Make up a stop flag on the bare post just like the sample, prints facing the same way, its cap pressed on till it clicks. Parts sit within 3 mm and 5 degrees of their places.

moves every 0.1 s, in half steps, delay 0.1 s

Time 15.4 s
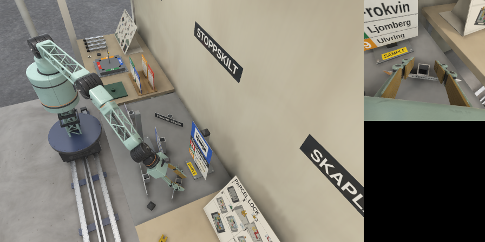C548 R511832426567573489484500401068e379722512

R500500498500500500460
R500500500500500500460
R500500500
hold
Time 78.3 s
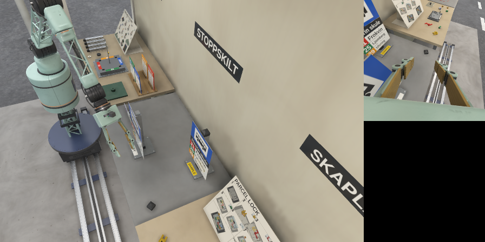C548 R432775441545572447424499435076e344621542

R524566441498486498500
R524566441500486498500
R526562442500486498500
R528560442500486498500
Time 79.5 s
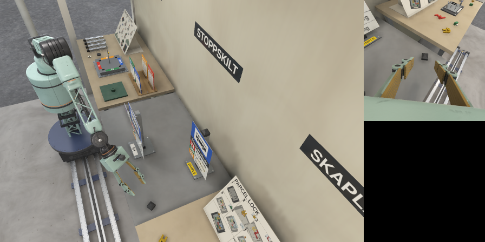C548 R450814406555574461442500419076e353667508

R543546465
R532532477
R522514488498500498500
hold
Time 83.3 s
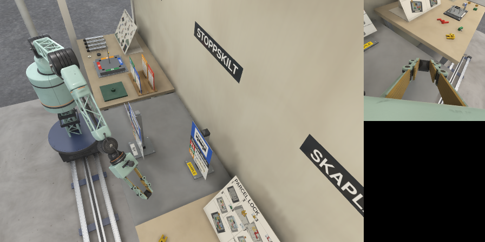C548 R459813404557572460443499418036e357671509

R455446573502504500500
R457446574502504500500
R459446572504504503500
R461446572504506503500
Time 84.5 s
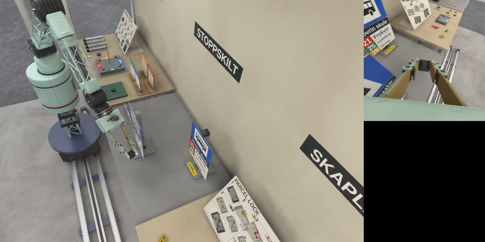C548 R437775445549570449428500430036e345621543

R482444556502512502500
R486450554502512502500
R489452551504512503500
R491452549504512503500
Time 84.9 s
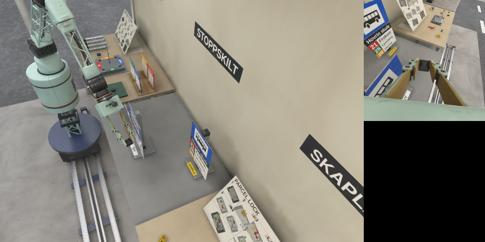C548 R433765455545571446423500436036e343613552

R494454548504512503500
R496454548502510502500
R500456549502510502500
R502458549502510502500
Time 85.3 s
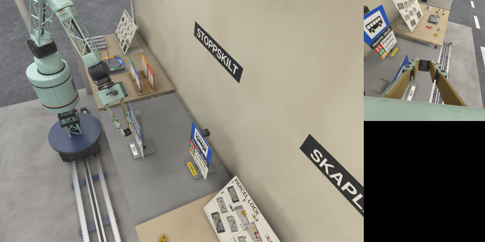C548 R432755465540572443418500442036e340605563

R505458552502512502500
R510454561502512502500
R516452570502514502500
R525454577502514502500
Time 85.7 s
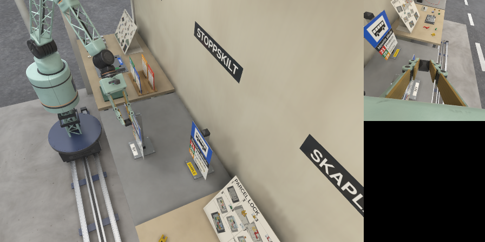C548 R433744478534573441414500450036e338597578

R538462584502512502500
R540482576502510502500
R536506559500508500500
R526522535
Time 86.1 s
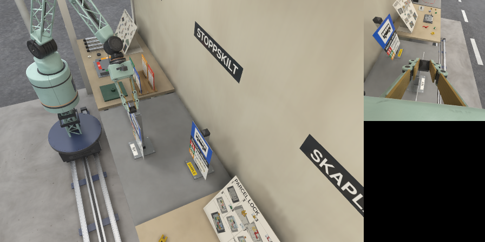C548 R439738492529574439410499457036e340595586

R515528519
R505520507
R502510500
hold
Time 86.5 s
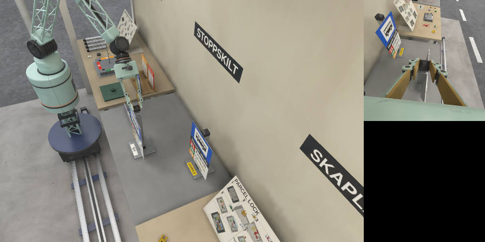C548 R443743497528573438409499458036e345598588

hold
R500506500
R500514500
R500522498
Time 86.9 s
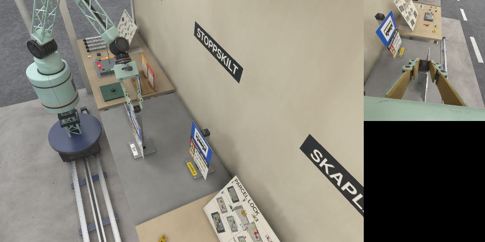C548 R443744497528573438409499458036e345598587

R500526500
R500526500
R500524500
R498522500
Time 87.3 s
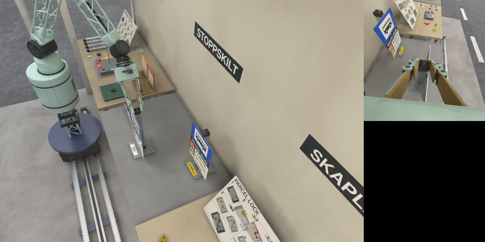C548 R443748497528573438409499458036e348600586

R498520502
R498522502
R498524500
hold
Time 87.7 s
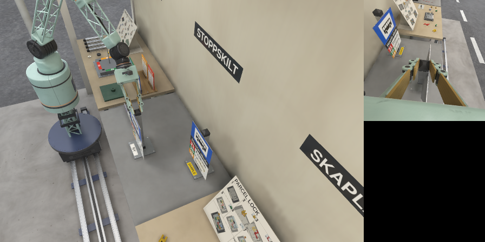C548 R443750497529572437409500458036e349601586

hold
R500510500
R498500500
R498496500
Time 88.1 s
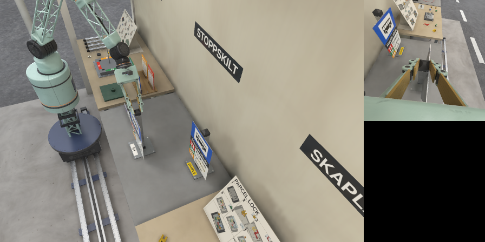C548 R443750497529572437409500458036e349601586

hold
hold
R498498502500502500540
hold
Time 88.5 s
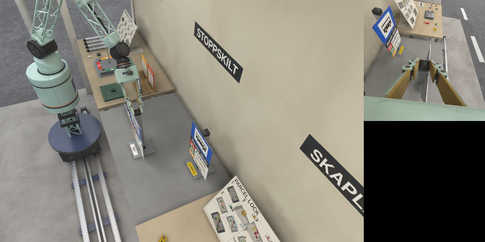C548 R443750497528574438409499458036e348601585

R495490507
R493480517
R486460532
R480440547
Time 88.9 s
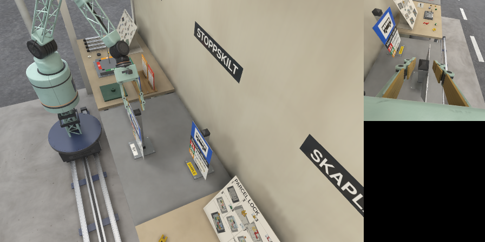C548 R442748498528573438409500459070e347599587

R474422556
R471416560
R474418554
R478428547502500502500
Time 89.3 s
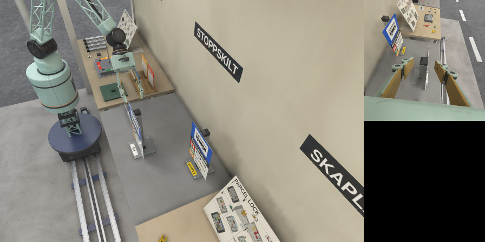C548 R437734509529573438409500458076e335590597

R484448532
R492468521
R498486510
hold
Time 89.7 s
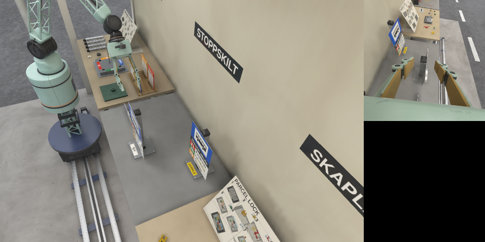C548 R434722517528573438409500458076e326585604

hold
hold
hold
hold
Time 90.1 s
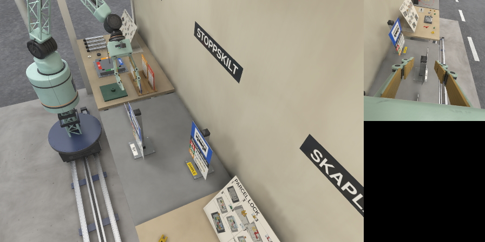C548 R434721517528573438409499458076e325585604

hold
hold
hold
hold
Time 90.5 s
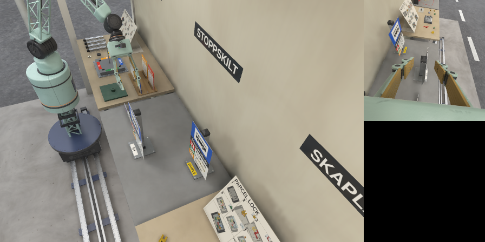C548 R434721517528573438409499458076e325585604

hold
hold
hold
hold
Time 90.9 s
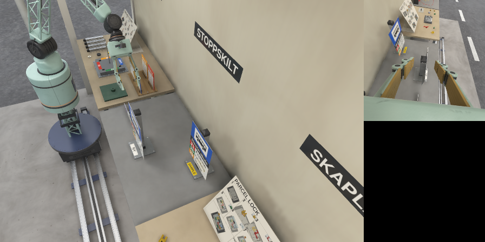C548 R434721517528573438409499458076e325585604

done
